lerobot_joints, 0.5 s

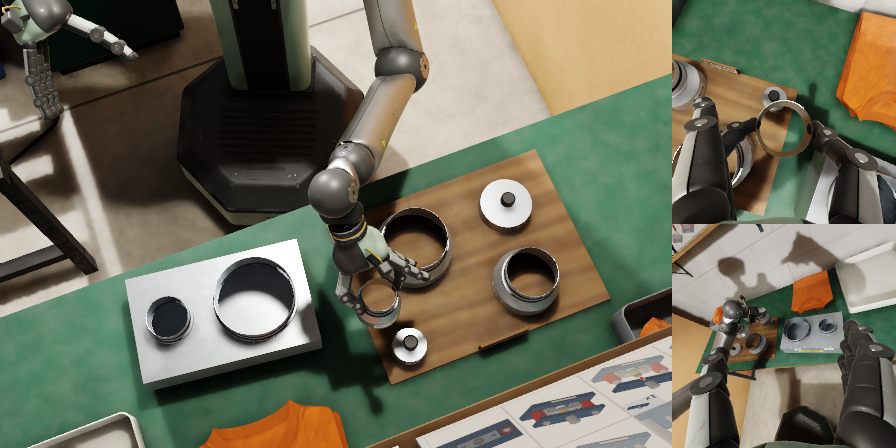R joints 88 72 -42 141 -68 4 -118, 482 -159 498, 66 57 -50, 44 -82 -36, 126, tips 0 -75 145, 23 74 147, 0 74 147, -23 74 147. L joints 38 17 -21 90 0 -97 139, 722 287 198, 48 33 -81, 57 -82 0, 54, tips 0 36 145, 23 -85 143, 0 -35 146, -23 -85 143. Torso joints 787. Base. Camera 1100 238 1642, -33 -2 -94, -3 100 -1
{"right_j1.pos": 88.2, "right_j2.pos": 72.4, "right_j3.pos": -41.6, "right_j4.pos": 140.6, "right_j5.pos": -67.8, "right_j6.pos": 4.1, "right_j7.pos": -118.3, "right_grip.pos": 100, "right_thumb_x.pos": 0.0, "right_thumb_y.pos": -75.3, "right_thumb_z.pos": 145.1, "right_index_x.pos": 23.0, "right_index_y.pos": 73.6, "right_index_z.pos": 146.7, "right_middle_x.pos": 0.0, "right_middle_y.pos": 73.6, "right_middle_z.pos": 146.7, "right_ring_x.pos": -23.0, "right_ring_y.pos": 73.6, "right_ring_z.pos": 146.7, "left_j1.pos": 38.2, "left_j2.pos": 16.9, "left_j3.pos": -21.4, "left_j4.pos": 89.7, "left_j5.pos": -0.1, "left_j6.pos": -97.4, "left_j7.pos": 138.8, "left_grip.pos": 42, "left_thumb_x.pos": 0.0, "left_thumb_y.pos": 36.2, "left_thumb_z.pos": 144.6, "left_index_x.pos": 23.0, "left_index_y.pos": -84.5, "left_index_z.pos": 142.8, "left_middle_x.pos": 0.0, "left_middle_y.pos": -35.0, "left_middle_z.pos": 146.2, "left_ring_x.pos": -23.0, "left_ring_y.pos": -84.5, "left_ring_z.pos": 142.8, "t1.pos": 787.0, "forward.pos": 0.0, "left.pos": 0.0, "turn_left.pos": 0.0}

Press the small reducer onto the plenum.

{"right_j1.pos": 88.2, "right_j2.pos": 72.4, "right_j3.pos": -41.5, "right_j4.pos": 140.6, "right_j5.pos": -67.8, "right_j6.pos": 4.1, "right_j7.pos": -118.3, "right_grip.pos": 100, "right_thumb_x.pos": 0.0, "right_thumb_y.pos": -75.3, "right_thumb_z.pos": 145.1, "right_index_x.pos": 23.0, "right_index_y.pos": 73.6, "right_index_z.pos": 146.8, "right_middle_x.pos": 0.0, "right_middle_y.pos": 73.6, "right_middle_z.pos": 146.8, "right_ring_x.pos": -23.0, "right_ring_y.pos": 73.6, "right_ring_z.pos": 146.8, "left_j1.pos": 40.8, "left_j2.pos": 7.8, "left_j3.pos": -24.8, "left_j4.pos": 89.8, "left_j5.pos": -2.0, "left_j6.pos": -97.1, "left_j7.pos": 132.2, "left_grip.pos": 31, "left_thumb_x.pos": 0.0, "left_thumb_y.pos": 1.6, "left_thumb_z.pos": 132.7, "left_index_x.pos": 23.0, "left_index_y.pos": -89.3, "left_index_z.pos": 139.1, "left_middle_x.pos": 0.0, "left_middle_y.pos": 16.9, "left_middle_z.pos": 121.2, "left_ring_x.pos": -23.0, "left_ring_y.pos": -89.3, "left_ring_z.pos": 139.1, "t1.pos": 787.0, "forward.pos": -0.1, "left.pos": 0.0, "turn_left.pos": 0.0}
